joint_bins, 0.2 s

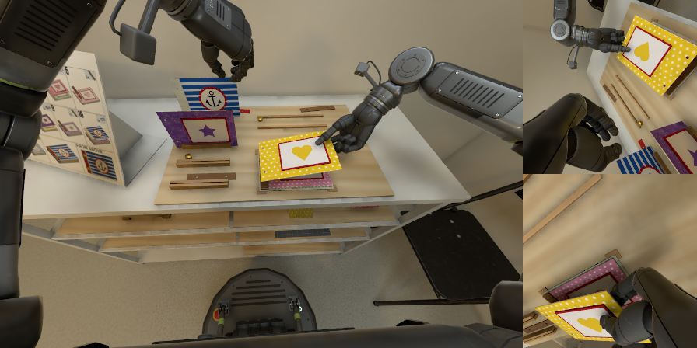R joints 105 58 -94 94 131 -83 107, 455 -176 945, -32 91 -26, 2 -27 -96, 0, tips 14 38 123, 23 52 125, 7 52 125, -10 43 56, -22 42 51. L joints 105 28 -60 100 83 -86 -29, 517 42 1095, 55 16 -82, -3 99 16, 9, tips 15 -35 124, 21 -59 126, 4 -59 125, -12 -60 122, -28 -62 109. Torso joints 198. Base. Head -3 47. Camera 142 -6 1271, 57 -4 -82, -5 -100 1

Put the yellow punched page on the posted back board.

128 128 128 128 128 128 128 0 128 128 128 128 128 128 128 127 127 128 128 128 128 128 128 128 128 128 128 128 128 128 26 128 128 128 128 128 128 128 128 128 128 128 128 128 128 128 128 128 128 128 128 128
